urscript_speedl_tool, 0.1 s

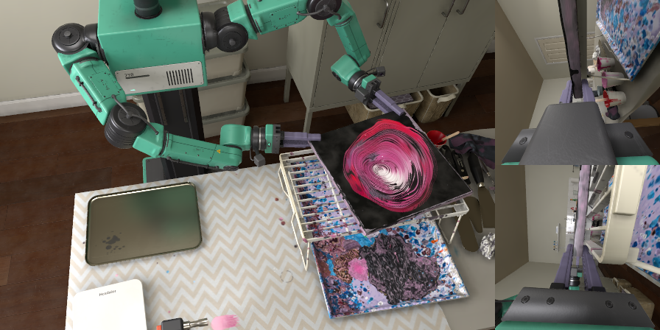R 180 893 721, 100 0 -4, 0 100 0, 17. L 424 892 815, 56 1 -83, 0 100 1, 17. Camera 1038, -1 81 58, 100 1 0

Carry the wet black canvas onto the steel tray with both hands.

speedl(in_tool([0.000, 0.000, 0.000, 0.00, 0.00, 0.00]), a=5) # right
rq_move(255) # right
speedl(in_tool([0.008, -0.012, 0.003, 0.00, 0.00, 0.00]), a=5) # left
rq_move(254) # left
